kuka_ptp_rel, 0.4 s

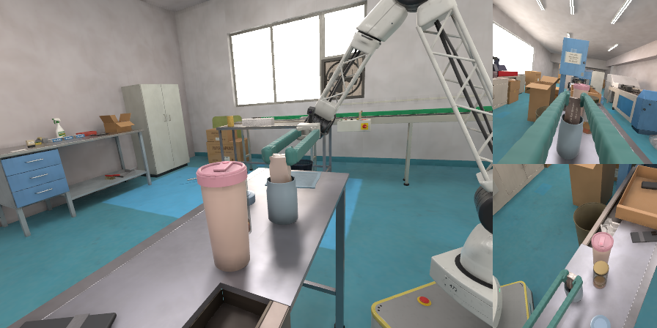R joints 53 18 129 81 91 31, 702 -175 192, 70 71 -6, 71 -70 3, 37. Torso joints 148. Camera 964 440 348, -25 -93 -25, -96 28 -9

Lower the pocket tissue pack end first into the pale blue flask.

PTP_REL {A1 0.26, A2 2.75, A3 1.49, A4 -0.26, A5 -0.54, A6 -4.21}
GRIP(36.4)
